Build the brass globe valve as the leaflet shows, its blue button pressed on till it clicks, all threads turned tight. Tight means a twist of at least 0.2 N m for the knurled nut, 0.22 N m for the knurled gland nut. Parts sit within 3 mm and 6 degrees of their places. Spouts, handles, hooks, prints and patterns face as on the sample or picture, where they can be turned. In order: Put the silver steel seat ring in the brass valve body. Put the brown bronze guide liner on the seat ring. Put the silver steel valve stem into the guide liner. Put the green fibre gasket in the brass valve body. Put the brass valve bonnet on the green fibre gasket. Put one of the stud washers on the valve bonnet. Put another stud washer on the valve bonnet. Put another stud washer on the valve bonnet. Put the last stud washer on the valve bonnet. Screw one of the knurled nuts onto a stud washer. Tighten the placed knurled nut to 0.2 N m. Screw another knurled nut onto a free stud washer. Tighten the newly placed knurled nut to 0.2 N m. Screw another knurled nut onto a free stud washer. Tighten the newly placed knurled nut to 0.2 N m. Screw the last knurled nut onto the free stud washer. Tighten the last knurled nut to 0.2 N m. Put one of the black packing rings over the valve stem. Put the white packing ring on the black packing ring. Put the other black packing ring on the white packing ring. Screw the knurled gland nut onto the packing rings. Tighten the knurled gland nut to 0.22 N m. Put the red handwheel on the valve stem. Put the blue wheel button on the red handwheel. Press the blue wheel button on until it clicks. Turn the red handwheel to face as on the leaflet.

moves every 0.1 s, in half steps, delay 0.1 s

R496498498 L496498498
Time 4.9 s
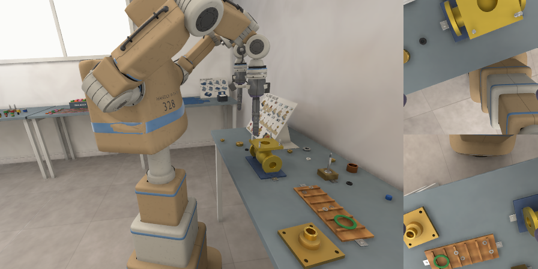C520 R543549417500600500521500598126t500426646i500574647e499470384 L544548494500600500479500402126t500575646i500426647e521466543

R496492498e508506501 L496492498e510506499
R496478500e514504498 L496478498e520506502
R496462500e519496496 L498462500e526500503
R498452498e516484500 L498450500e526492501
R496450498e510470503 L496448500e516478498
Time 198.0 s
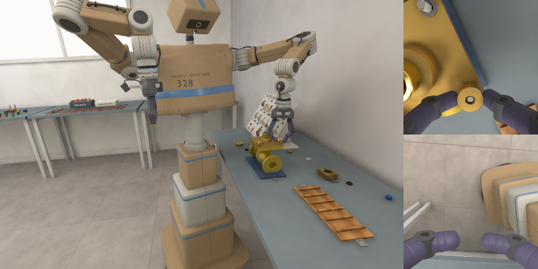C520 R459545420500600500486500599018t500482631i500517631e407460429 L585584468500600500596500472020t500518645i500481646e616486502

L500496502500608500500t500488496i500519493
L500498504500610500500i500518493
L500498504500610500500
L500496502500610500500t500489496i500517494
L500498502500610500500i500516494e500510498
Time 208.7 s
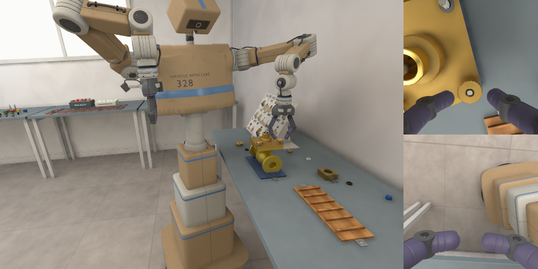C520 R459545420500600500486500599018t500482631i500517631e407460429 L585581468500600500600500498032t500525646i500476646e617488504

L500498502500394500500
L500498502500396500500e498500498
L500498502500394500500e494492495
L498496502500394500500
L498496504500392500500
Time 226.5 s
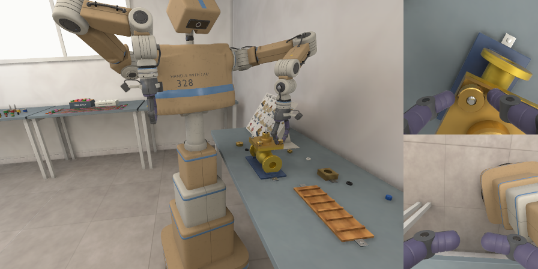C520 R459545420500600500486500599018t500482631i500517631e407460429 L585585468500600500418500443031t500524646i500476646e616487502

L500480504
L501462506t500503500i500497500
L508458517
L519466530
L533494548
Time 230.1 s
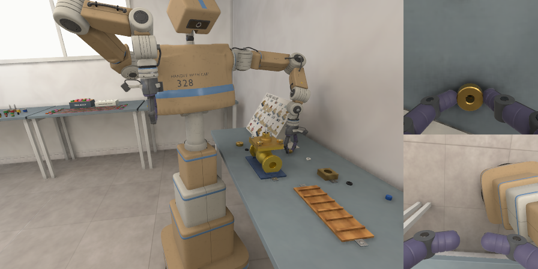C520 R459545421500600500486500599018t500482631i500517631e407460429 L618620513500600500416500446023t500520646i500480647e626508548

L498498502t500475487i500536480
Lt500476488
Lt500475488i500536480
Lt500476489
hold
L498494500
L498478496500498500500
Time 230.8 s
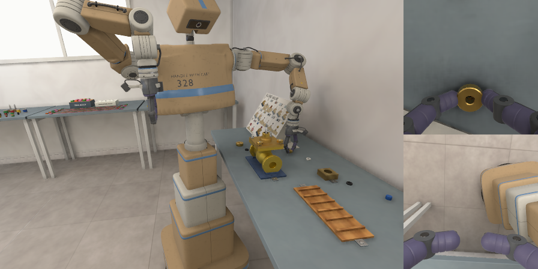C520 R459545421500600500486500599018t500482631i500517631e407460429 L618620513500600500416500446019t500518645i500482646e626508548

L499460488
L504442466500494500500
L506432444500490500500
L508424426500486500500
L509422420502486500500
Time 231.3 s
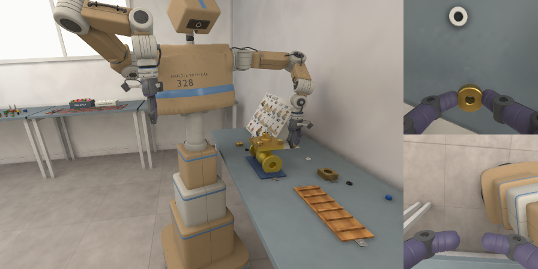C520 R459545421500600500486500599018t500482631i500517631e407460429 L619607504500600499419499441019t500518645i500482646e627505548

L501420422502486500500
L488422424500486498500
L468424426500486498500
Re502500500 L449432434500486500500e492460425
L428440444500486500500e485446420
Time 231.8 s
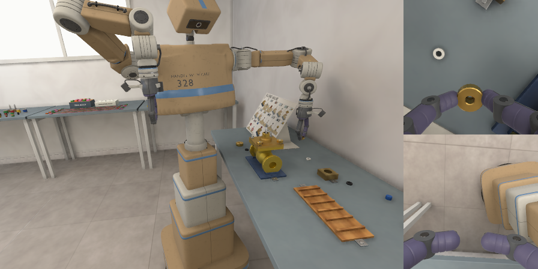C520 R459545421500600500486500599018t500482631i500517631e407460429 L618589486500600499426500432019t500518645i500482646e627500534

L417446452500486500500e479442421
L406454461502486500500e475454421
L401460469502486500500e470458424
L399462471500486502500e462458425
L401464471500484502500e458464427
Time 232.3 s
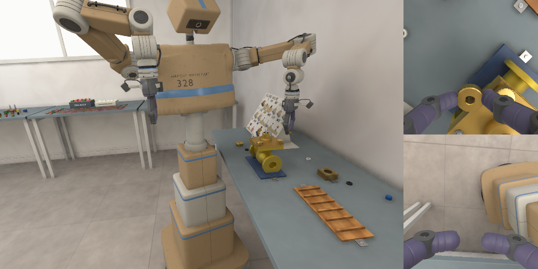C520 R459545421500600500486500599018t500482631i500517631e407459429 L593576472501600500437500423019t500518645i500482646e622486514

L399464471500484502500e446460424
L399462471500486502500e438456427
L401462471500486502500e433462432
L399462471500486502500
L399462471500486502500
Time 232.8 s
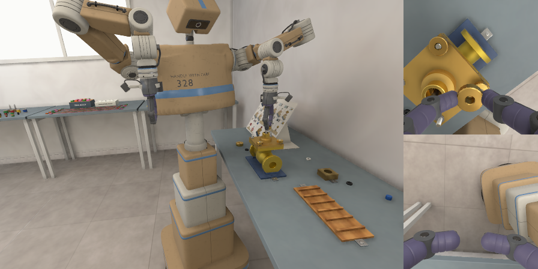C520 R459545420500600500486500599018t500482631i500517631e407459429 L567566464500600500447500415019t500518645i500482646e607475495

L403464471500486500500
L403470471500486500500
L411482472500486502500
L432508480500488502500
L455534489498490502500
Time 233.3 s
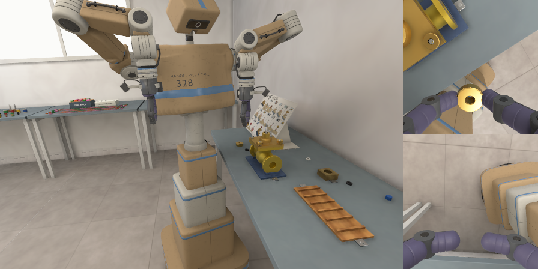C520 R459545420500600500486500599018t500482631i500517631e407459429 L542560455500600500459500409019t500518645i500482646e587470481

L478542496498494502500
L494536499500496500500
L502520504
L502504504
L502496504498500502500
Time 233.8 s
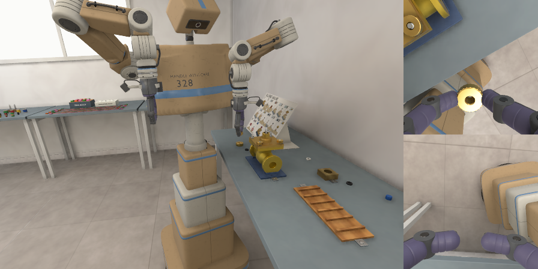C520 R459545420500600500486500599018t500482631i500517631e407459429 L537569454500600501463501407019t500518645i500482646e581477475

hold
L502498502
hold
B500500507
B499499521
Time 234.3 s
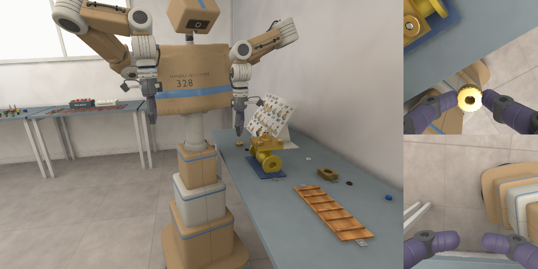C520 R459545420500600500486500599018t500482631i500517631e407459429 L537569454500600500463500407019t500518645i500482646e582477475

B499498536
B499498549
B499497561
B498497568
B498497573
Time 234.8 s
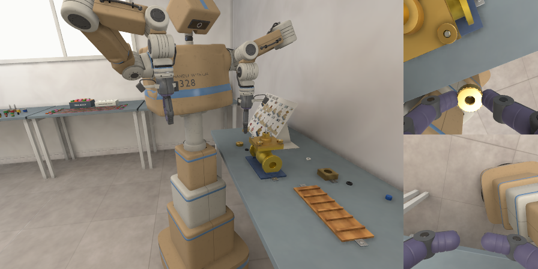C520 R474545417500600500470500595018t500482631i500517631e420459419 L546569463500600500479500402019t500518645i500482646e586477489

B498497574
B498496573
B498496568
B499497559
B499498547
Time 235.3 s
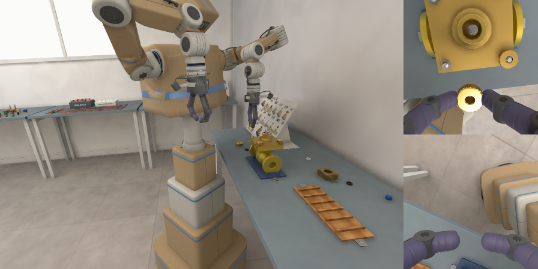C520 R499545417500600500446500584018t500482631i500517631e446459405 L556569481500600500505500400019t500518645i500482646e588477516

B499499534
B500499519
hold
hold
hold
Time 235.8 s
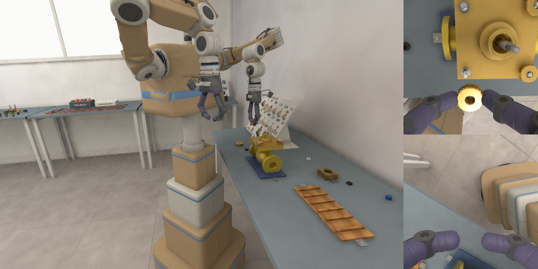C520 R507545419500600500439500579018t500482631i500517631e458459401 L559569487500600500513500401019t500518645i500482646e587477527

hold
hold
L501510508500496500500
L503522512500494500500
L502524514500494500500
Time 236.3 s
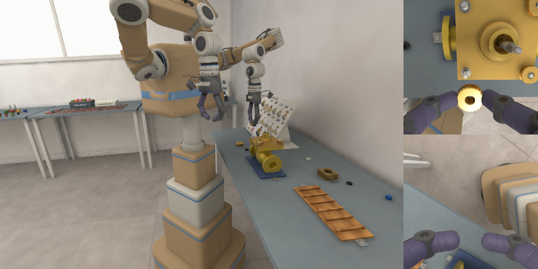C520 R507545419500600500439500579018t500482631i500517631e458459401 L559570487500600500515500401019t500518645i500482646e587477527

L501520512500494500500
L499510508
L499502506
hold
hold
hold
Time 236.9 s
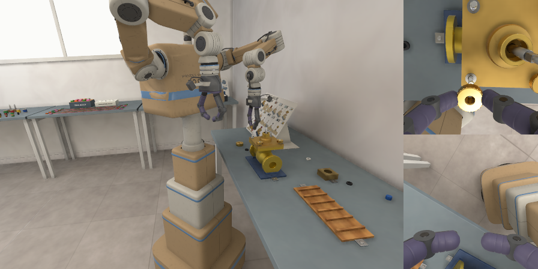C520 R507545419500600500439500580018t500482631i500517631e458459401 L559574489500600500518500402019t500518645i500482646e589481527

hold
hold
L502498504
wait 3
L498510502
L496522502502500500500
L498526500
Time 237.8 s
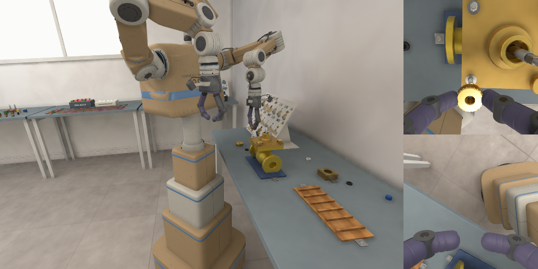C520 R507545419500600500439500580018t500482631i500517631e458459401 L560574489500600500518500402019t500518645i500482646e589482527

L498522502502500500500
L498512502
hold
L500498504
L500498504
